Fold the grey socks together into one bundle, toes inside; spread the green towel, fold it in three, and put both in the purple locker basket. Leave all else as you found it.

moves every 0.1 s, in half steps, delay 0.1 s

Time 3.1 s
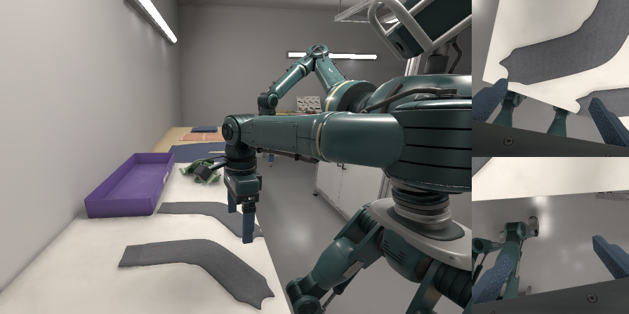C517 R522569475499600500475500597110e577472508 L493576369500600500476500597110e539514310

B539466467
B536469470
B532472473
B527477477
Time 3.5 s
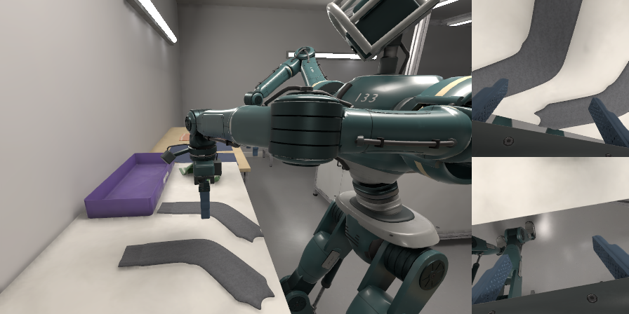C517 R512569492499600500484500599110e569472520 L473576390500600500485500599110e513514326

B521482482
B515488488
B508494494
hold
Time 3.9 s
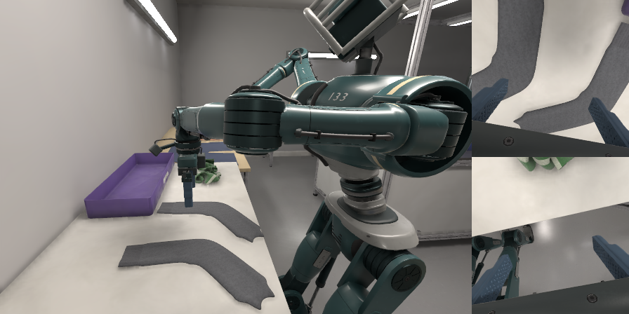C517 R507569500499600500488500599110e566472526 L465576400500600500489500599110e503514334

hold
hold
hold
hold
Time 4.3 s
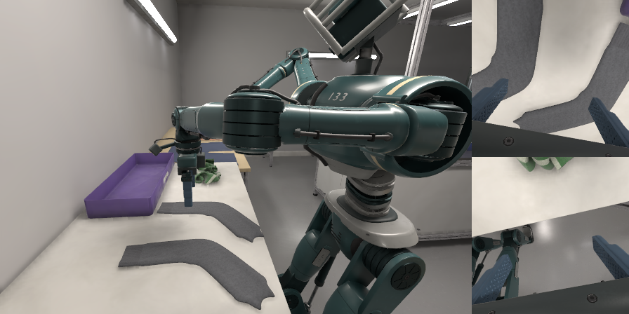C517 R508569500499600500488500599110e566472526 L465576399500600500489500599110e503514334

hold
L502500503502498499500
L505500511506494498500
L508498519511492498500e501496497
L512496525514488495500e503492493
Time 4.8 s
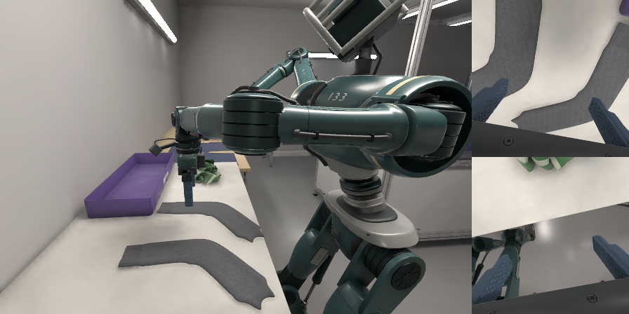C517 R508569500499600500488500599110e566472526 L466576401500600503486497599110e503514334

L517494532520482494500e501490494
L522492540523478492500e501492494
L524486546525474488500e503492491
L527482554530470484500e501490494
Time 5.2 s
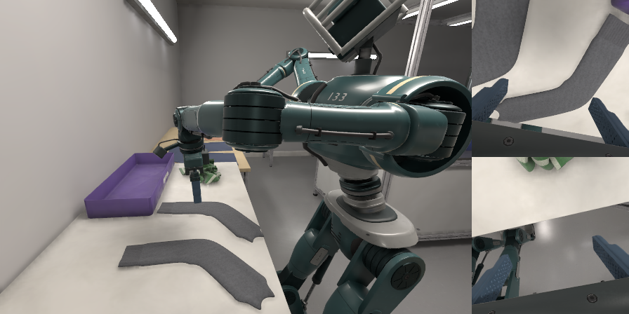C517 R508569500499600500488500599110e566473526 L469575407504599516474485596110e503512333

L529476558533466480500e504490488
L530470559535460476500e504488488
L531462564538454470500e506486484
L528454566539450464500e505486487
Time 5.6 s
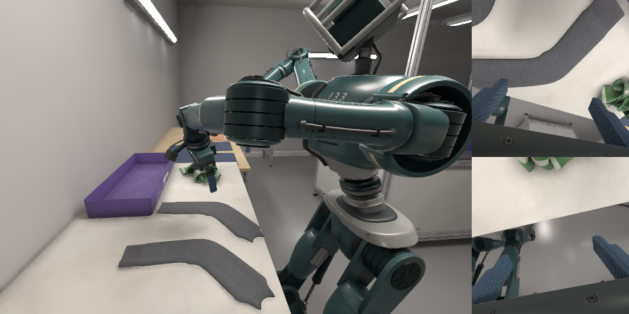C517 R508569500499600500488500599110e566472526 L475570419510591540448470580110e504510330

L524446564540446459500e506488484
L519436560540440451500e506486484
L511430555540438444500e508484483
L502428549541434439500e508486483
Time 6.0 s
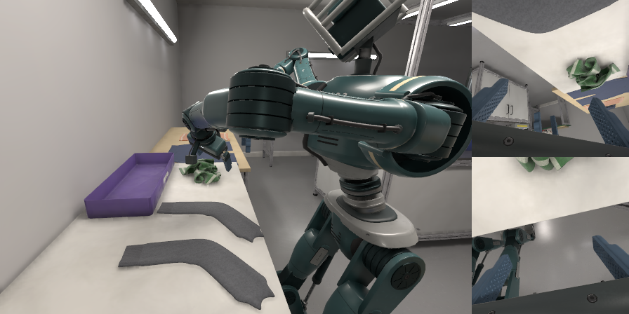C517 R508568500499600500488500599110e566472526 L481557434512568572410477537110e505505327

L490426538539430433500e510484479
L476426526540428427500e509484482
L463432513541426422500e511482481
L450444498541422414500
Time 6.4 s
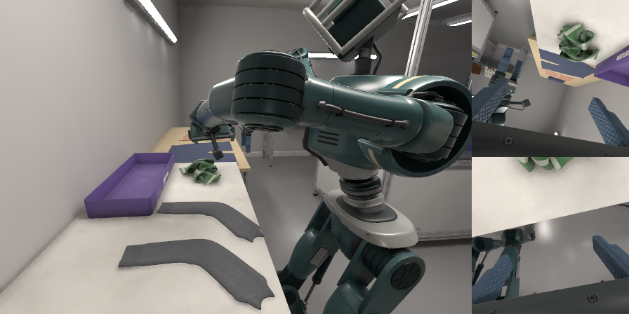C517 R508569500499600500488500599110e566472526 L478541442496541591404525485110e508501323

L446460488543422406500
L452476489545428399500
L464492493546436397500
L474500494548442395500e496518501
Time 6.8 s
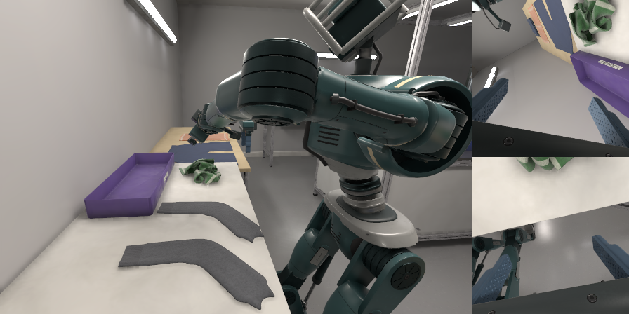C517 R508569500499600500488500599110e566472526 L467534440467524591463585464110e508502320

L482506491548446395500e497514499
L489514488546446397500e497514499
L496524483543444399500e497516499
L504534478540442403500e497516499
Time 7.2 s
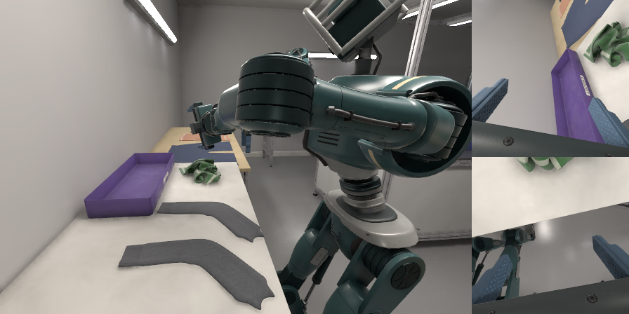C517 R508569500499600500488500599110e566472526 L464535437450527582545589498110e508505320

L511544473539442404500e497518499
L519550470535440406500e497514499
L528554467531440409500e498512501
L540556466527440414500e498512501
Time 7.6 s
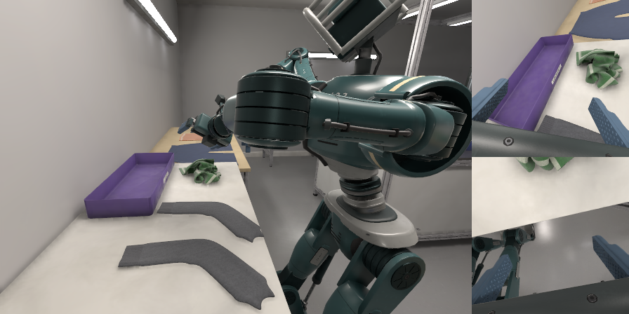C517 R508568500499600500488500599110e566472526 L466544432442543569581543541110e507508320

L547558463523438419500e498512501
L554554461516438424500e498510504
L560552460512440429500e499510498
L564548459507442435500e498514501
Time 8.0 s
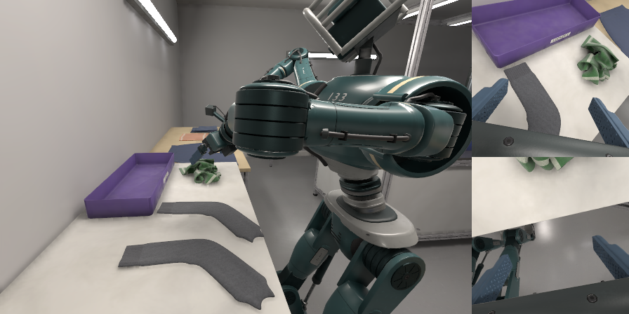C517 R508569500499600500488500599110e566472526 L477557423449570551556482581110e507511320

L567544457503444440500e499510503
L570538457497446446500e498510501
L569530456494448451500
L567524457491452455500
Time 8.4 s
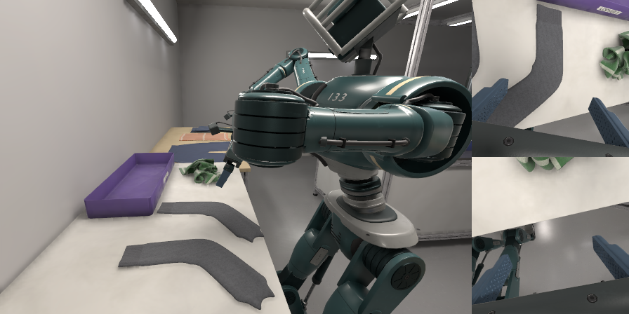C517 R508568500499600500488500599110e566472526 L492566414466588534507467594110e507514320

L563520457489456462500
L560516460488460467500
L556510462485464471500
L550506464486468476500e499512503
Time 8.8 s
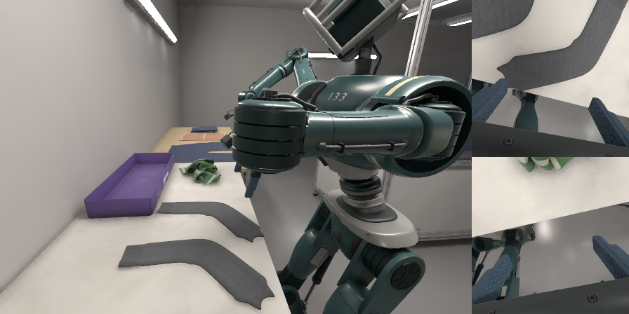C517 R508569500499600500488500599110e566472526 L506570405483597518468478592110e507515320

L544504468487472480500
L539502471488476482500
L532500476488480486500
L524500479491484490500e501506497
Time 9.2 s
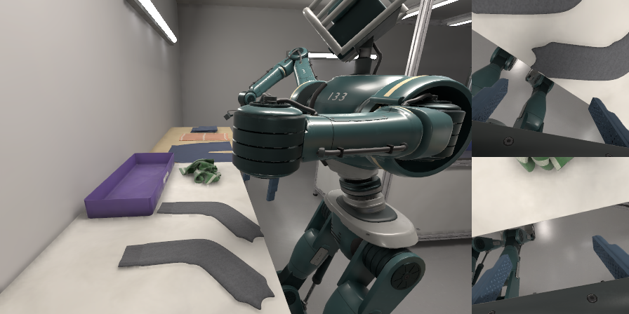C517 R508569500499600500488500599110e566472526 L515571398495600506448492585110e507516320

L519500482493488493500e501506502
L514498488494492494500e499506503
L508498494
L503500498499498498500
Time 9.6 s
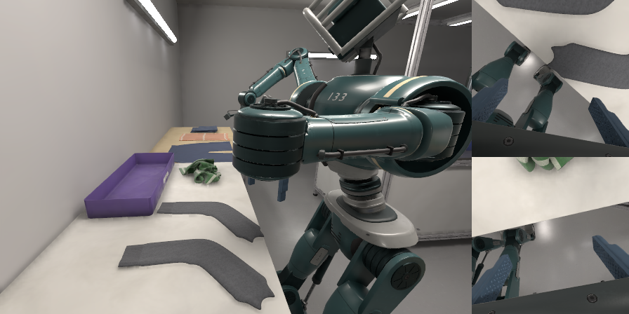C517 R508569500499600500488500599110e566472526 L519570395500600500441499581110e507517320

hold
hold
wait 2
R497502499
R493504500499498503500e500514510
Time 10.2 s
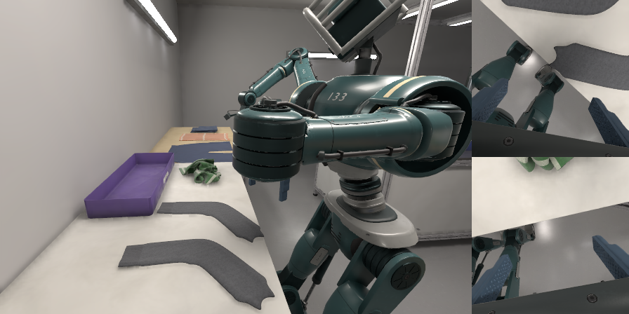C517 R508569500499600500488500599110e566472526 L519570395500600500440500580110e507517320

R488508501498496504500e501524516
R484510501498496504500e499532520
R478514500499494506500e495542525
R472516497498492508500e493552529
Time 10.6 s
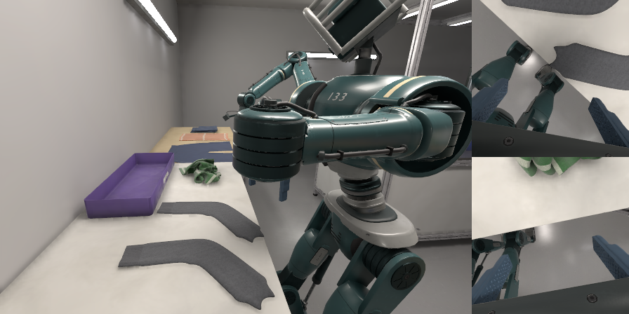C517 R505570500497600499486501599110e566477529 L519570395500600500440500580110e507517320

R466518496498492508500e490560531
R461522495500492510500e486568529
R453524491499492513500e482576527
R447524485499492513500e476584526
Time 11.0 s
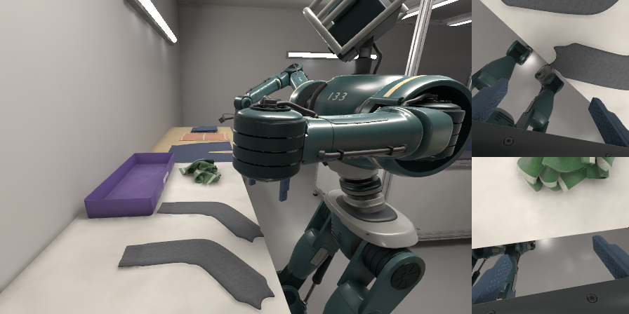C517 R497575499490599497480501598110e562494536 L519571395500600500440500580110e507518320

R441524480500492514500e469590521
R434524474500492517500e464596515
R432522467500492517500
R427516460501492519500
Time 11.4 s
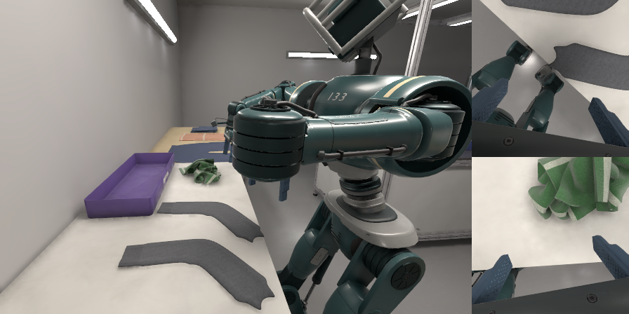C517 R486579495480598496475499597110e557509539 L519570395500600500440500580110e507517320

R424514452503492519500
R421508444502492521500
R421502437502494521500e432584467
R424494431502498521500
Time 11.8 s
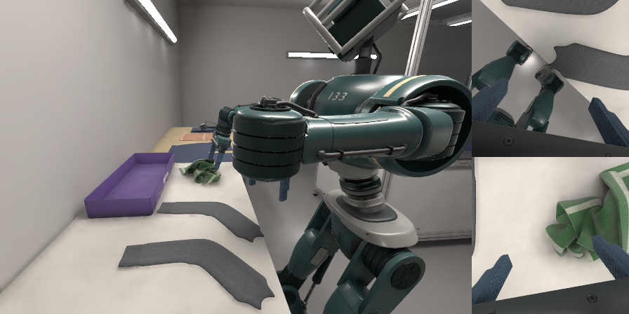C517 R467582483466594495469494595110e541534535 L519570395500600500440500580110e507517320

R430490422498500518500
R440488415495504513500e426552444
R452486407491510508500e425540439
R461482403491512504500e426528437
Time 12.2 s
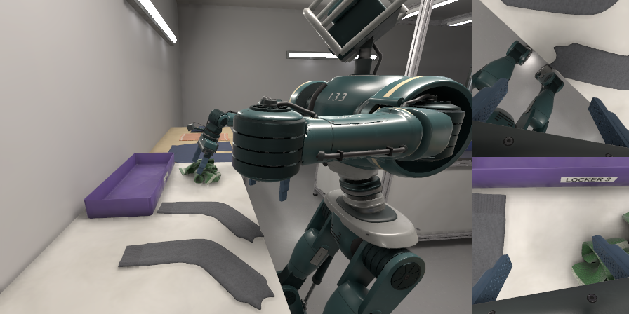C517 R453580466455589494471492595110e525546523 L519570395500600500440500580110e507517320

R468480403489510502500e430516436
R476476408491510501500e436506437
R482476416494508502500e444500442
R486476425495508503500e451496446
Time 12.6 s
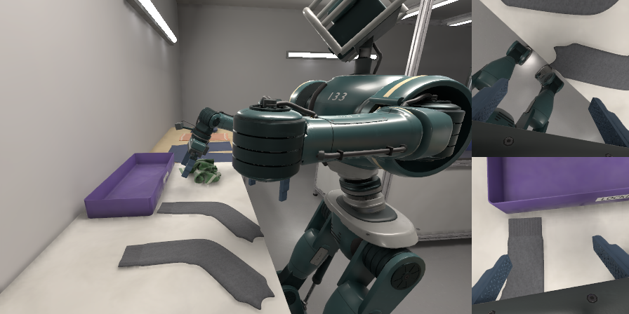C517 R447575446454588492479498598110e511548509 L519570395500600500440500580110e507517320

R489478437e461492456
R494480448498504504500e469492461
R496482462499504503500e477494470
R497488473e484494480
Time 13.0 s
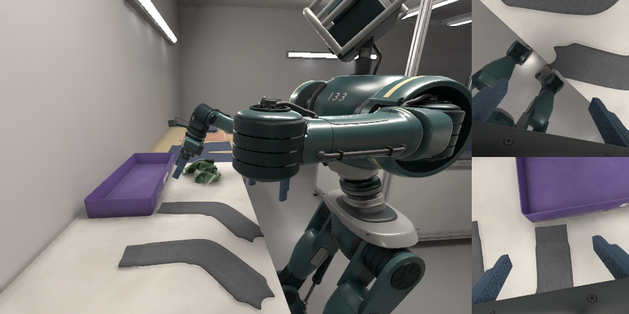C517 R445571433451587492483500599110e504546500 L519570395500600500440500580110e507517320

R498494487
hold
R500498500498500501500
hold
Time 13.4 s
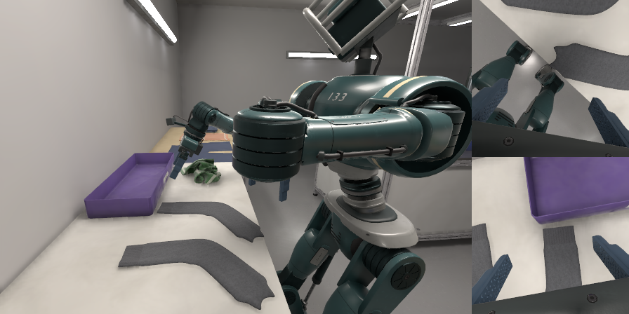C517 R445569430451587492484500599110e503546499 L519570395500600500440500580110e507517320

hold
R493516500500500500460 L493516500500500500460
R484534498500500500460 L484534498500500500460
R476552497500500500460 L473552496500500500460
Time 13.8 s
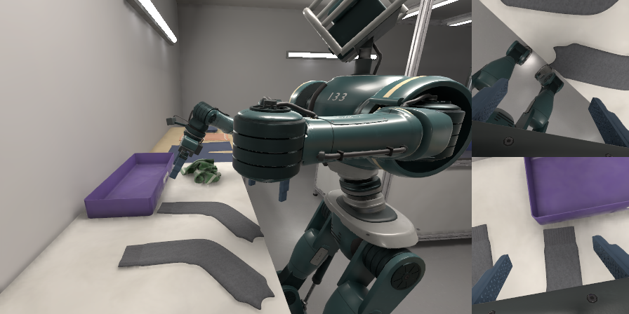C517 R444571430451587492484500599102e503547499 L518573395500600500440500580106e507520319

R469564497500500500460 L466562496500500500460
R466568496500500500460 L466568496498502501460
R468566495500500500460 L466566496498502501460
R473552496500500500461 L473552496500500500464
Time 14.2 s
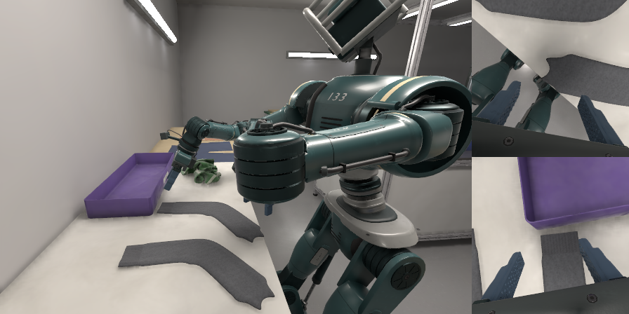C517 R437585429451587492484500599066e504552496 L511586394500600499441501581070e508527319

R482538498 L482536498
R490518500 L492518498
hold
hold
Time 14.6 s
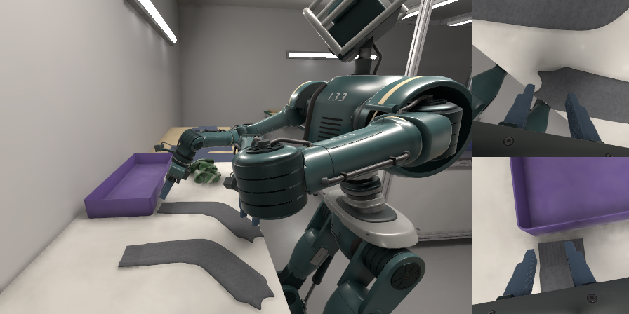C517 R434592429451587492484500599031e504554494 L508593393500600499441501581038e508530318

hold
R504508507 L503510508
R507518514 L507524517
R508532519500498500500 L509538520
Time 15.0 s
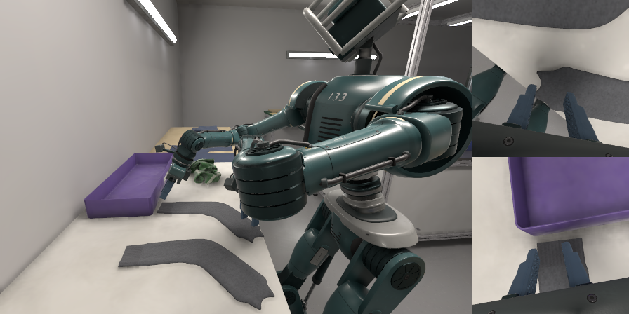C517 R434593430451587492484500599031e505554495 L508594394500600500441500580038e508530319

R506542515 L507548517e496520519
R503546508 L504550509
R501542502 L499542503
R502536499e504508499 L500536500
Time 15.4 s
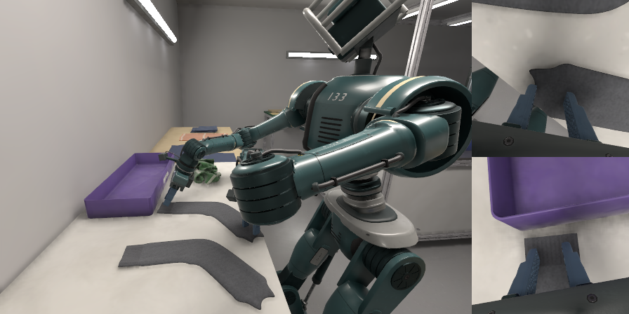C517 R435601432451587492483500599031e508557497 L509604397500600499441501580038e508535323

R500530500 L502530499
R499516503
L502520496
hold
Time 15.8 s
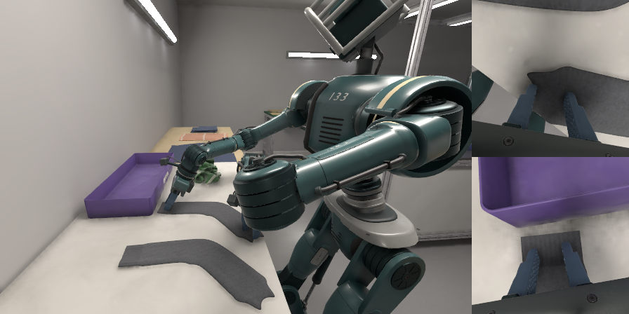C517 R435605432450586491483500599031e508558497 L509606397499600501441499581038e508537323

hold
hold
hold
R499514503
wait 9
R499512503 L502514499
R499510503502500499490 L502510499498498497490
R499510503502500499490 L501508497499498498490
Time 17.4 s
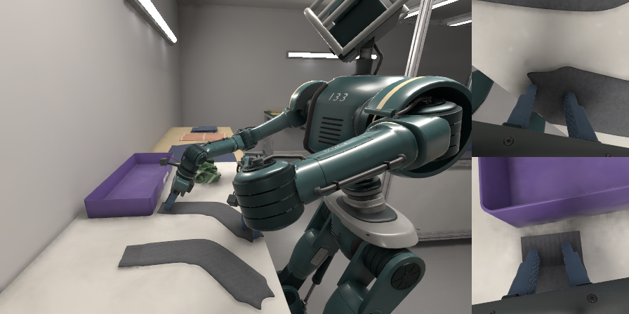C517 R435605432450586491483500599031e508558497 L509606398499600501440499580032e508537323

R499510503501500497490 L502508496499500498490
R501510502501500497490 L502508496498500497490
R501510502502502499490 L502508496498500497490
R501510502502502499490 L501508497497500499491
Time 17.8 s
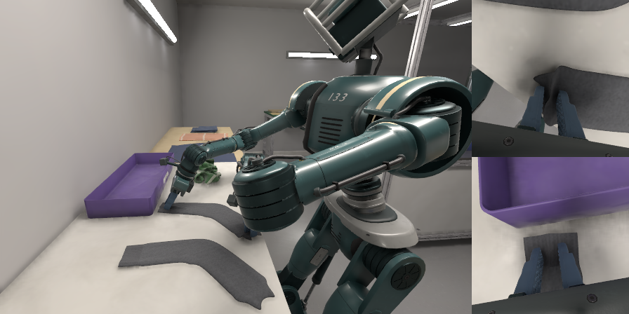C517 R435605432450586491483500599022e508558497 L509606398500600501440499580013e508537323

R501510502501500497490 L502508496497500499495
hold
hold
R501510502502500499496 L501510497499500498503
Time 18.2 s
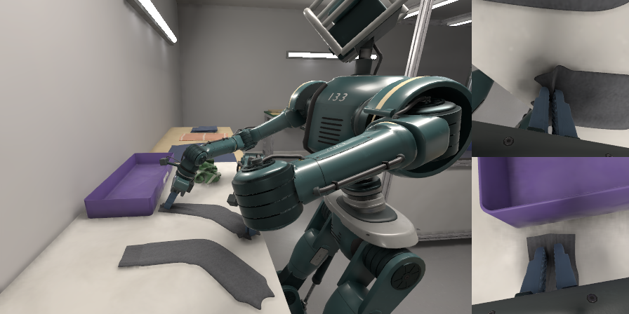C517 R435605432450586491483500599012e508558497 L509606398499600500440499580006e508537323

hold
hold
L501508497499500498497
hold
